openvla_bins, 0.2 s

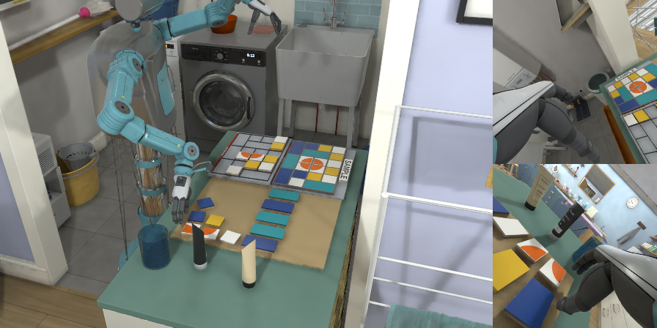R -220 179 1684, -3 94 34, -19 33 -92, 63, tips 15 7 124, 21 86 125, 4 86 126. L 72 -548 2015, 1 85 52, -100 -1 4, 96, tips 15 12 123, 21 -106 124, 4 -106 125. Base. Camera 1084, -1 -85 -52

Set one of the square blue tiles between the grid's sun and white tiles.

128 134 132 128 128 128 170 128 128 128 128 128 128 128 128 128 128 128 128 128 128 128 255 128 128 128 128 128 128 128 128 128 128 128 128
